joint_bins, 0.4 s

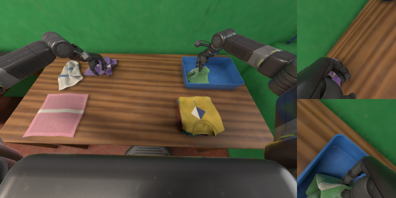R joints 86 40 -94 61 82 -63 24, 608 -315 68, -31 0 -95, 95 0 -31, 2, tips 9 31 125, 23 45 124, 6 51 126, -10 43 56, -22 42 51. L joints 78 64 -77 102 77 -59 16, 507 283 130, -8 0 -100, -91 41 8, 33, tips 15 -23 124, 23 -71 125, 6 -71 125, -10 -41 66, -21 -39 60. Torso joints 290. Base. Camera 82 2 564, 50 1 -87, 2 -100 0

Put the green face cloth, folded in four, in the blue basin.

121 91 134 54 147 110 85 0 128 128 128 128 128 128 128 128 128 128 128 128 128 128 128 128 128 128 129 128 128 128 89 128 128 128 128 128 128 128 128 128 128 128 128 128 128 128 128 128 128 128
